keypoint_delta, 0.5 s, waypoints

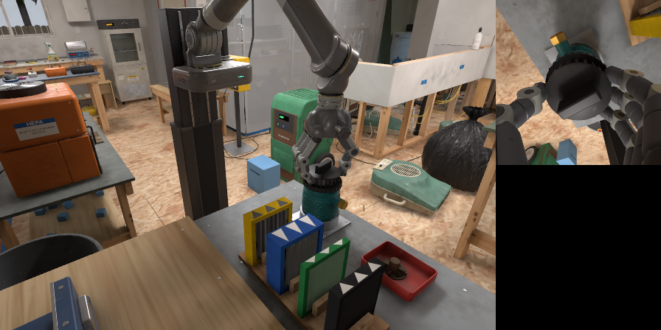R 189 367 682, -1 100 -1, -99 -1 -11, 80, tips 0 -52 176, 30 42 177, 0 51 178, -30 42 177. Camera 536, -2 45 89, 100 4 0

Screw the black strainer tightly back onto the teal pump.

R499500499454500422550502580t500531494i500486498m500475497r500485498
